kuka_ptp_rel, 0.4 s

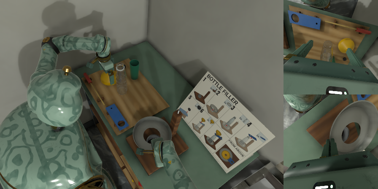R joints 114 54 -113 134 -114 65 -98, 393 -143 930, 12 33 -94, 32 88 35, 3. L joints 83 71 -59 125 144 -134 103, 393 325 1009, 0 0 -100, 0 100 0, 110. Torso joints 280. Base. Camera 132 -391 1845, 34 49 -80, 84 -54 2

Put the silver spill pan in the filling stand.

R: PTP_REL {A1 -0.64, A2 3.62, A3 -3.85, A4 -0.12, A5 -1.38, A6 -2.73, A7 -2.79}
R: GRIP(0.0)
L: PTP_REL {A1 -0.15, A2 -0.06, A3 -0.02, A4 0.07, A5 -0.20, A6 0.11, A7 0.02}
SET_torso({t1 1.0})
SET_base({forward -0.2, left 0.2, turn_left 0.04})
